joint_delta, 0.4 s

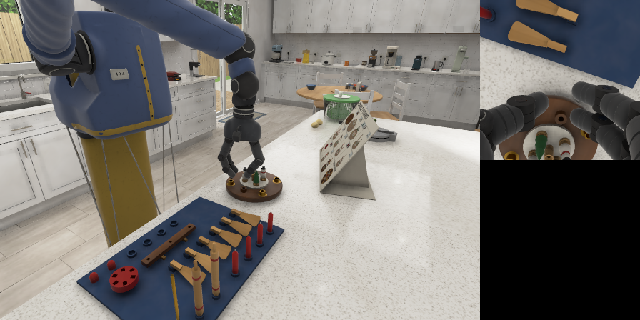R joints 114 15 -121 98 -64 22 -34, 760 4 145, -5 -1 -100, -90 -43 5, 23, tips 0 -24 177, 15 22 178, -15 22 178. Torso joints 777. Base. Camera 1273 -556 530, -62 67 -42, 73 68 0

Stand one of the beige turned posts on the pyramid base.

R517542461449491525434499t500500500i500500500m500500500 B500500500
